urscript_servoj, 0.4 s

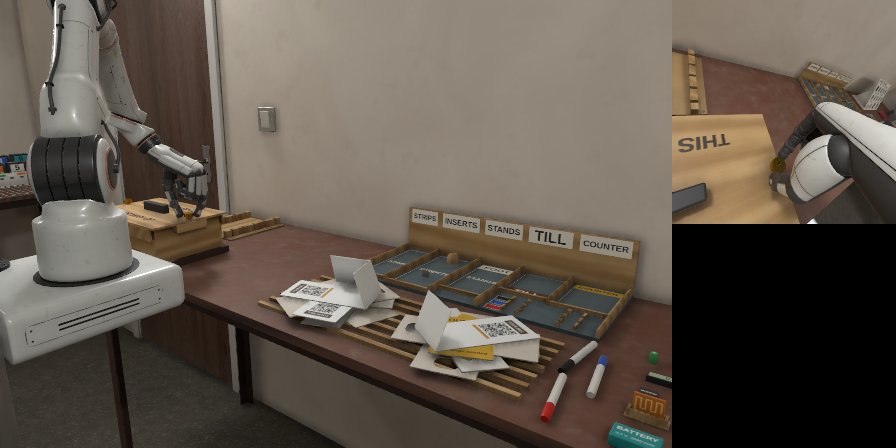R joints -52 25 106 -63 72 102, 492 333 151, 0 1 -100, 71 -70 0, 14, tips 21 41 177, 22 89 178, 9 64 99, -14 59 88, -31 58 79. Torso joints 580. Base. Camera -315 -903 470, 73 63 -25, 65 -76 -2
servoj([-0.9055, 0.4369, 1.8540, -1.0965, 1.2587, 1.7826])
rq_move(230)
set_thumb([0.021, 0.041, 0.177])
set_index([0.022, 0.089, 0.178])
set_middle([0.009, 0.064, 0.099])
set_ring([-0.014, 0.059, 0.088])
set_little([-0.031, 0.058, 0.079])
set_torso([0.580])
set_base([0.000, 0.000, 0.0000])

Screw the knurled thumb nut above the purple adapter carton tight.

servoj([-0.9048, 0.4369, 1.8536, -1.0955, 1.2592, 1.7816])
rq_move(244)
set_thumb([0.002, 0.048, 0.177])
set_index([0.041, 0.083, 0.178])
set_middle([0.009, 0.063, 0.099])
set_ring([-0.014, 0.059, 0.089])
set_little([-0.030, 0.058, 0.079])
set_base([0.000, 0.000, 0.0001])
